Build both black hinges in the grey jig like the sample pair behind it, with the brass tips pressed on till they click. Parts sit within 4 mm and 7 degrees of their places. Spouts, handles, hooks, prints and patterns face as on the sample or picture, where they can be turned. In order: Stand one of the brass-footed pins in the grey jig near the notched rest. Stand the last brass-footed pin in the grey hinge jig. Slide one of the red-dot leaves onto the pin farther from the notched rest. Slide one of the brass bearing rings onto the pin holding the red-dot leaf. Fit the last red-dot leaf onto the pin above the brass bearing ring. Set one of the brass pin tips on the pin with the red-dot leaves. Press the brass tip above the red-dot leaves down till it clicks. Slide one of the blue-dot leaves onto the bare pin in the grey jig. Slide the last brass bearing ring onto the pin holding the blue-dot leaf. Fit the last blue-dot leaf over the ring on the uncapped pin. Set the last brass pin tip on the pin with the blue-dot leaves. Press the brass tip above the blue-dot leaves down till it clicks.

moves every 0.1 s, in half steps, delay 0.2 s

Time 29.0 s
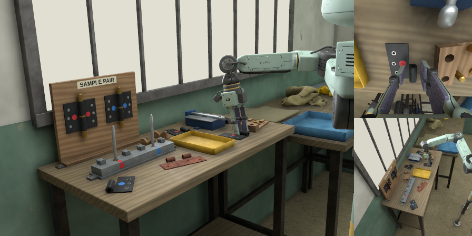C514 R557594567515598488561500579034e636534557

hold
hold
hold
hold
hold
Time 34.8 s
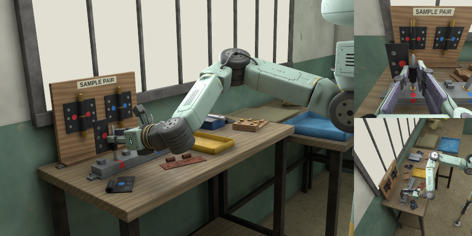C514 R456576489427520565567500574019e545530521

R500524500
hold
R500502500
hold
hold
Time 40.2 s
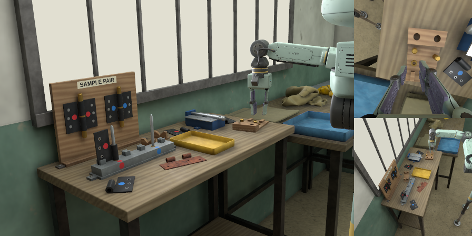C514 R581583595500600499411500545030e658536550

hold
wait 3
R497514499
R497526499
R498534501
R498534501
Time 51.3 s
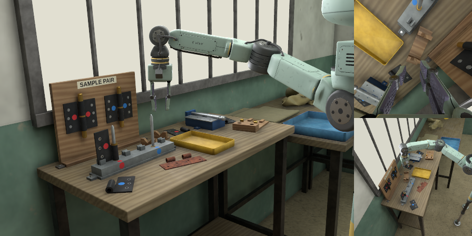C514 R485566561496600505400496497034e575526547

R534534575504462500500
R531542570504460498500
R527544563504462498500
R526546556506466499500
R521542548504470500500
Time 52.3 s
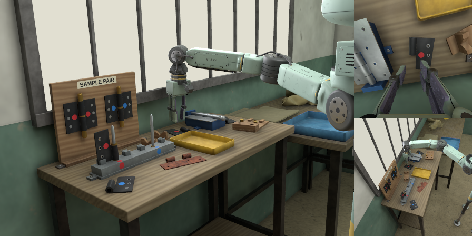C514 R499585591494599508419500441034e586537555

hold
hold
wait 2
R507504487
R516508475500502500500
R526512461500504500500
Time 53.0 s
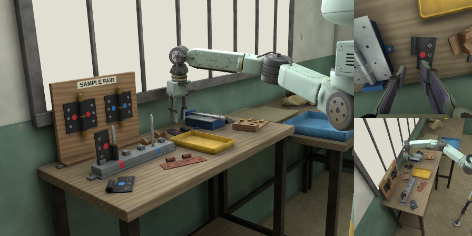C514 R499585591494599508420500441034e587537555

R530514454500504500500
R526522461500504500500
R517526473
R507528487
R501524497
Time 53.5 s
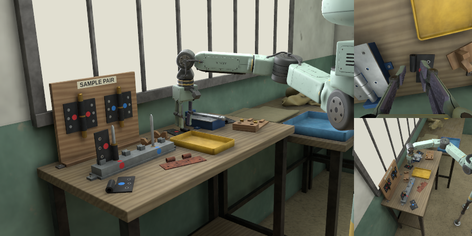C514 R505589582494599509418500443034e597538558

R499516503
hold
R500500500
R499500498500500500466
R500500500
hold
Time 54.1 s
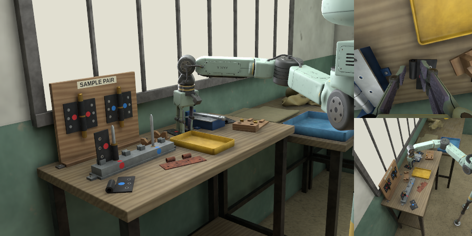C514 R506593581494599509418500443034e598540559

hold
hold
hold
hold
hold
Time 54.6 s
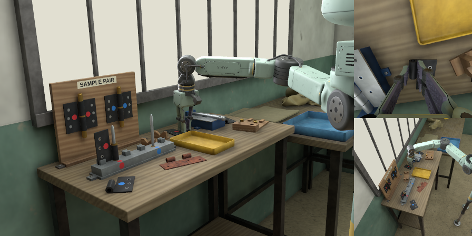C514 R506593581494599509418500443019e598540559

hold
hold
hold
hold
R500482500
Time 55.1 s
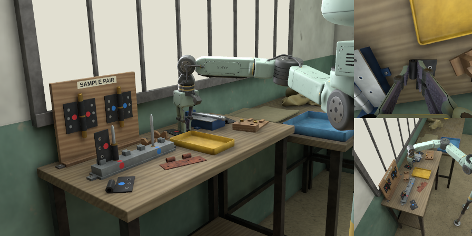C514 R506593581494599509418500443019e598540559

R499464498501502502500
R496444493501512506500
R493434488503520510500
R490436482505528513500
R488442479507532517500
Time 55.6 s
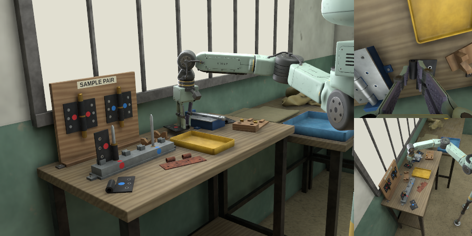C514 R505587580493599510416499446019e598537558

R488446479506534519500
R488446479506534519500
R489448481503534519500
R486450478503532519500
R485452476503532521500
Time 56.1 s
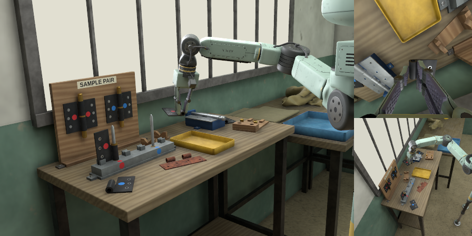C514 R503572575483597518405488471019e602529557

R486456474503532521500
R485460472501532522500e507486496
R483462468501532522500e498506501
R482466467499532523500e496510502
R481472465499530523500
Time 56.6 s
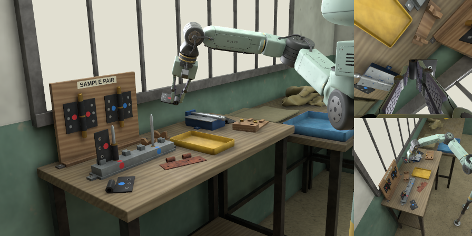C514 R499560569472592527404471499019e604523555

R480472463500530525500
R478474460498530526500
R478478460497530527500e487498498
R477480458497528527500e477518504
R476482456497528527500e474520503
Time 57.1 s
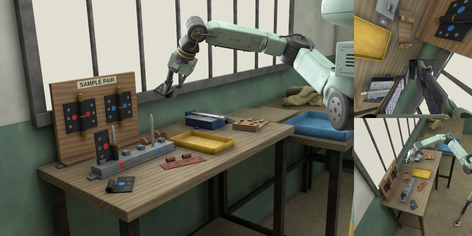C514 R494553560462585536416451525019e603522555

R476484456497528527500
R478484455495526528500
R477486453495524528500
R474488453493524529500
R473490451493526529500
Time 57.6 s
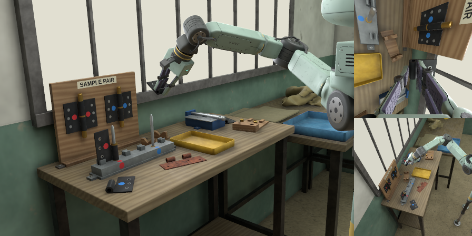C514 R487549548452576544440435546019e598524554

R476490452493524529500
R475490450491524530500
R473490451491522530500
R473490451491522530500
R475492450490520533500
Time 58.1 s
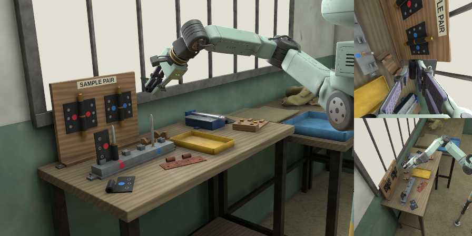C514 R481546536444566551470427561019e590523552

R475492450490520533500
R474492453490518533500e455512484
R474492453490518533500
R476494452488516532500
R475496450489516534500
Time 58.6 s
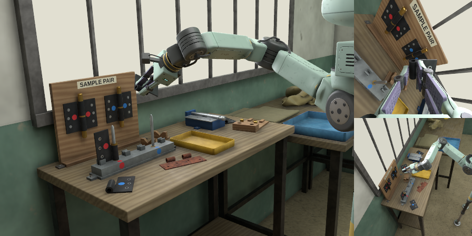C514 R474544523437553557504429570019e579524547

R477498453489516534500e460498472
R475498454489514534500e460500472
R475500454487512535500e458508473
R477504453486512533500
R478508455487512535500
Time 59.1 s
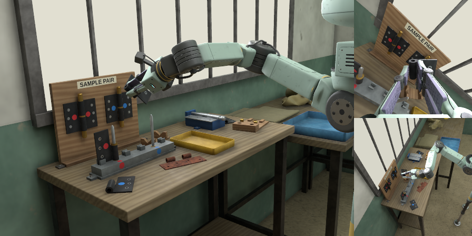C514 R467543510432540562534443575019e567526541

R479508457487510535500e459512468
R480516459487508535500e466500466
R481522460487508535500e469490464
R480528463485508535500e470486462
R481532465486506533500e469498464
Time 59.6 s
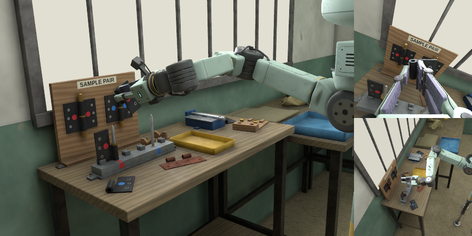C514 R461546499428526565556467576019e556529534

R484532467487504530500e471504468
R488528474489504526500e476500470
R492518481493502520500e484494475
R493512488495500512500e490492482
hold
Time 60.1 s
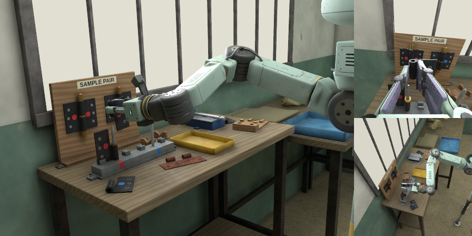C514 R456554490426513566566494575019e549528525

R499502498498500501500
hold
hold
hold
hold
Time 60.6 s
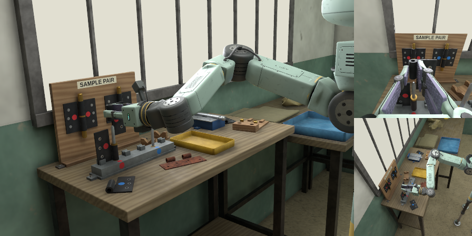C514 R455556489426511566566500575019e547527522

hold
R504508500
R506520499499500498500
R504526500498500496500e497504499
R502526499e497496495
R502532499e496490489
R502540499e494498489
R503542501
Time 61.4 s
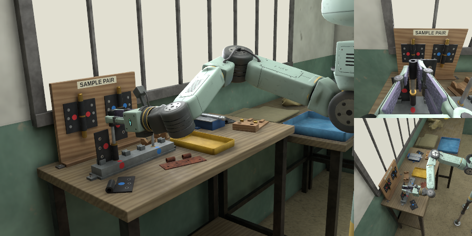C514 R456560489426512566566500575019e547528522

R502540499
R502534499e491514496
R500526500e493502492
R500516500e496496493
hold
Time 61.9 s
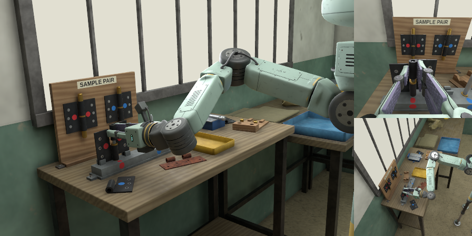C514 R456571488426512566566500575019e545530520

hold
hold
R500500500500500500511
hold
hold
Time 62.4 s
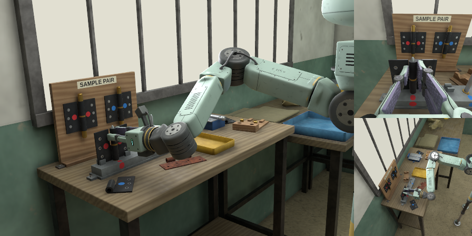C514 R456573488426512566566500575019e544530520

hold
hold
hold
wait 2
R513498491
R529494482500500500496
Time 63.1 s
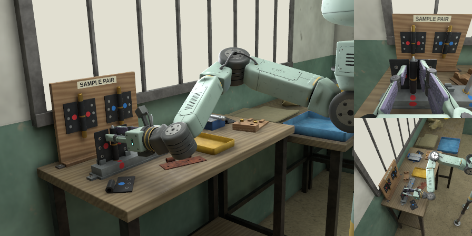C514 R456573488426512566566500575030e544530520

R549482494496500497500
R561470516493502495500
R573458542489504492500
R576454556488504491500e576456563
R578450564485506490500
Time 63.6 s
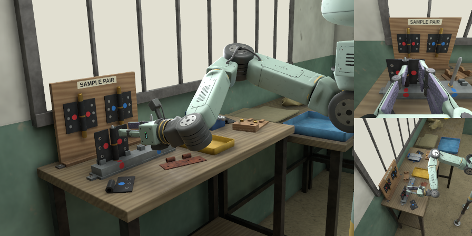C514 R467568489426516566567501575026e548527523

R578450564485506490500
R579450566487506489500
R577452565488506491500
R579450566487506489500
R579450566485506490500
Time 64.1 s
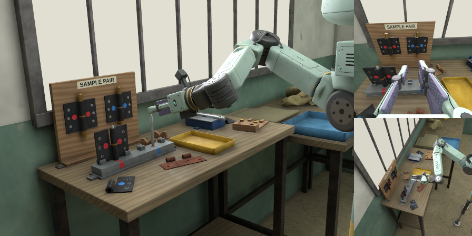C514 R488556505431531566570503572026e571518540

R580452568485506490500
R580458570487506489500
R581468572487508489500
R582476578487508489500
R578488580487508489500
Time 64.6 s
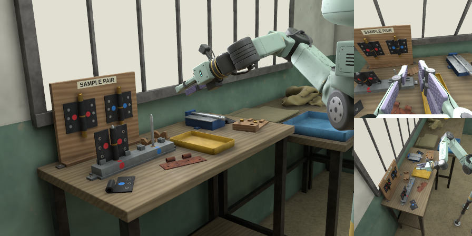C514 R509544522438545564573505568026e600517552

R578500585486508487500
R576514584487508489500
R573524583487508489500
R568534582487508489500
R564542584487510489500
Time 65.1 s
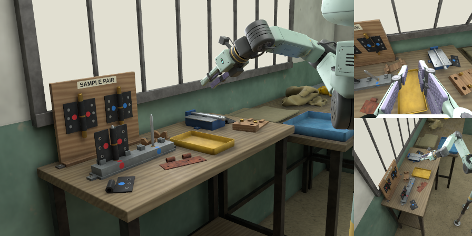C514 R529544543447559561578506562026e630529557

R561548583487508489500
R561550583489508488500
R561550583490508490500
R560550581490510490500
R560550581489510488500
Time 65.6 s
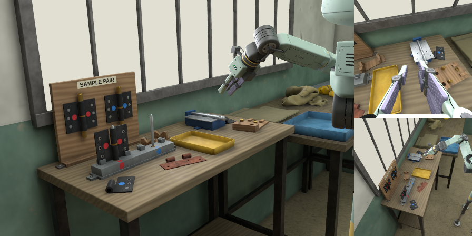C514 R546555564457570557583505556026e651543555

R559548579489508488500
R562550580490508490500
R558552577492508489500
R543558558493506492500
R527560537495504496500
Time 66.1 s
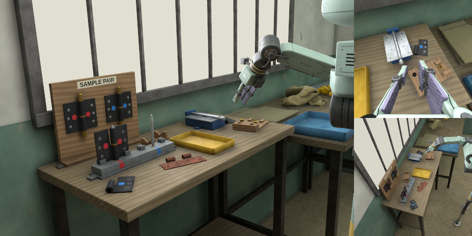C514 R562568585469579552587502549026e664553549

R514550517
R505534504
R499520498
hold
hold
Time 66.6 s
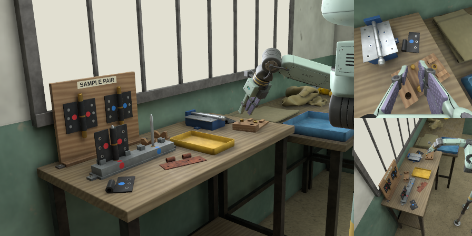C514 R567581592472582551588501547026e668560546

hold
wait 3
R497510506499500498500
R493520513
R491528516e489518506
R491528516e487520505
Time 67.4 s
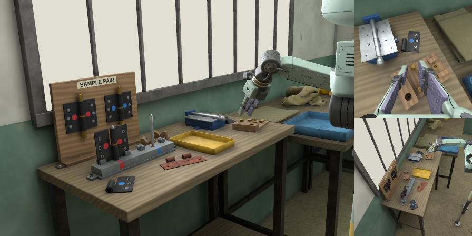C514 R566582593473582550588500547026e668561546

R492524514
R493518513502500499500
R497514506
hold
hold
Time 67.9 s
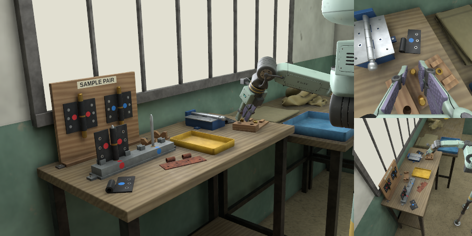C514 R564589597473582550588499547026e666564547

R502498499500500500474
hold
R500500500
hold
hold
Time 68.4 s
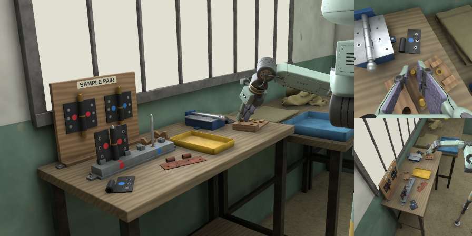C514 R565589597473582551588499547015e665564547

hold
hold
hold
hold
hold
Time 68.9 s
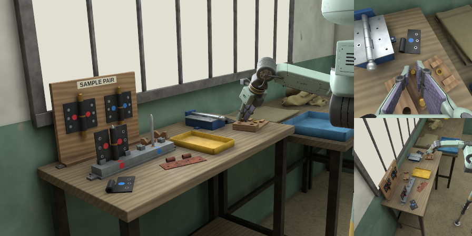C514 R564589597474582551588499547014e665564548

R500482500
R498462496
R489444483499498498500
R472438465497492499500
R454448441496486497500
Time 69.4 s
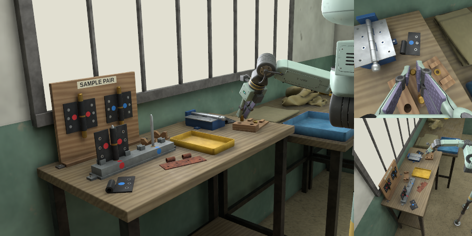C514 R564584596474582550588499547014e665562548

R439462422496482497500
R432470409498480496500
R429470409496478497500
R431470408496478497500
R430470410496478497500
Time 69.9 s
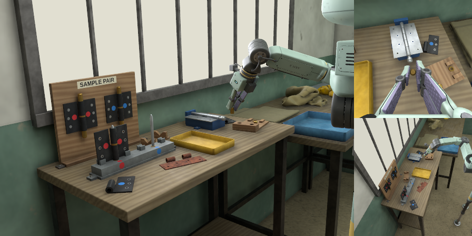C514 R550572578469584545581498559014e656553553

R430470410497478499500
R429470409497478499500
R429472411497478499500e419474515
R424474412497478499500e411476512
R422478415496478502500
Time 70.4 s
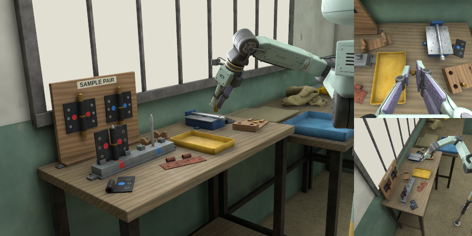C514 R532564555463586536568498574014e638543559

R420478416499478503500
R420482421499478503500
R416482421499478503500
R415486424499478503500
R410488424499478503500
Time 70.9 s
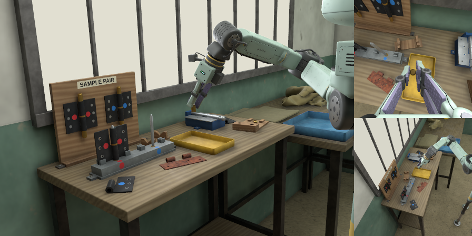C514 R511559533456586527552500586014e614536560

R409490425499478503500e405492477
R409492429500478504500e407496471
R409492429503478505500e412496468
R407492430501480506500
R406492428501480506500
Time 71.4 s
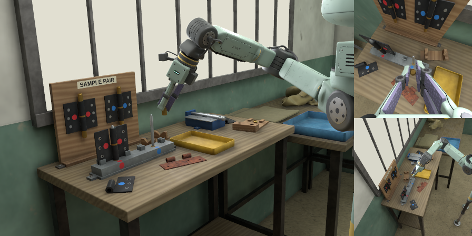C514 R488556513450585517534501594014e589532555

R410492431501480506500
R418492438503480505500
R431494449503484505500
R448496463500488504500
R466498475500492504500
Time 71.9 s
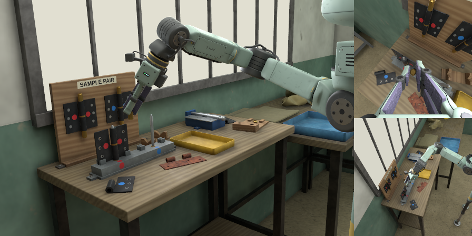C514 R465554495445583509517500599014e568530543

R484498491
hold
hold
hold
hold
hold
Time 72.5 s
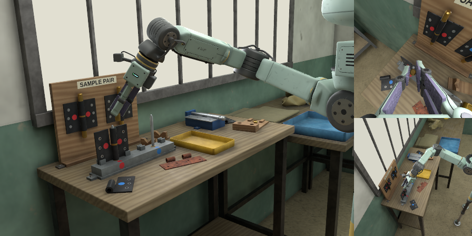C514 R458553491443582507512500599014e562530539

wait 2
R489504501
R481508503
R477510504
R479510503500498500500
R487510501
R496514500
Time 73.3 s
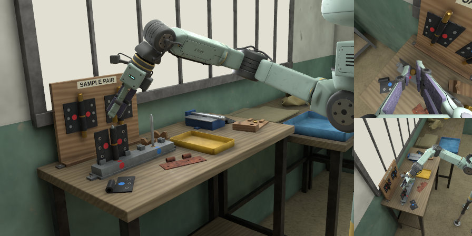C514 R455555491443582507512500599014e560531538

R500514500
R500512500
R500506500
hold
hold
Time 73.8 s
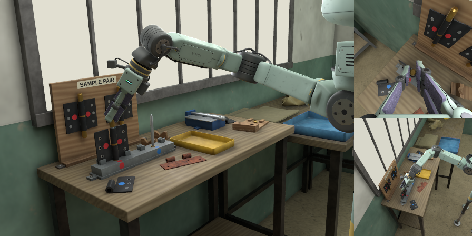C514 R453558491443582507511500599014e559533538

R500500500499500498512
hold
R500500500500500500500
hold
hold
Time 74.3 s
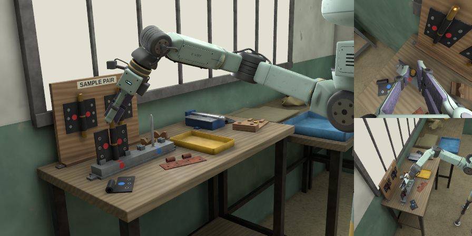C514 R453558491444582506511500599021e559533538

hold
R500482500
R500468500499500498500
R500466500498500488500
R498480501498500476474
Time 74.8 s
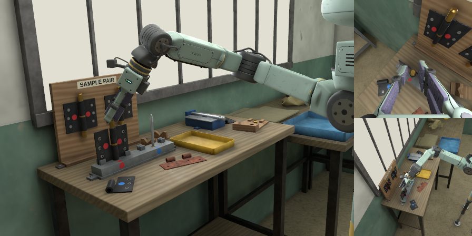C514 R453556492443582506511500599026e559532538

R498494501496500468500
R499502503496500463500
R499506503497500461500
R498506501498500462500
R498506501496500463500
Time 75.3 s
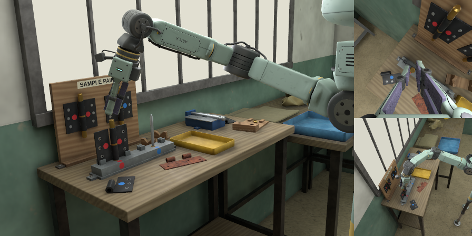C514 R453553492466594503511501599010e552527528

R499508503497500465500
R499510503498500471500
R501512502499502478500
R501516502499502487500
R502520499
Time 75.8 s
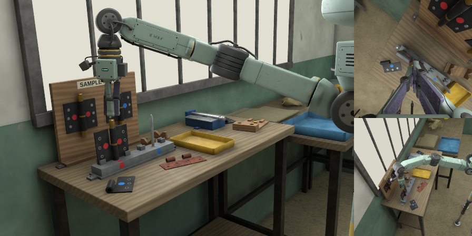C514 R453555493496600500511501599000e540525508

R502524499
R503524496
R503532496
R501540497
R500548500
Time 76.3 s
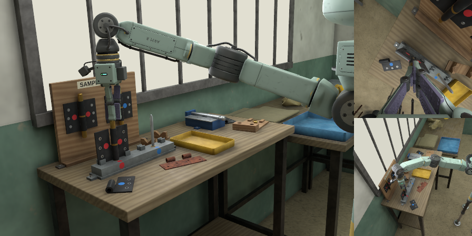C514 R454558492499600500512500599000e538527506

R500554500
R496556502
R496556505
hold
hold
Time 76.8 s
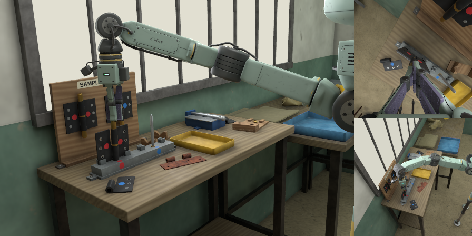C514 R455558490497600499512501599000e539527509

R493540508
R491522509
R491498509
R496474509
R513456525502504499500
R537454546501510502500
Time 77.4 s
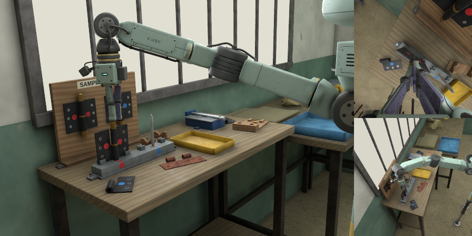C514 R454558492500600499512501599000e538527506

R556478569501516502500
R569502585500520500500
R574514589499522498500
R573514588499522498500
R575514591499522498500e582498583
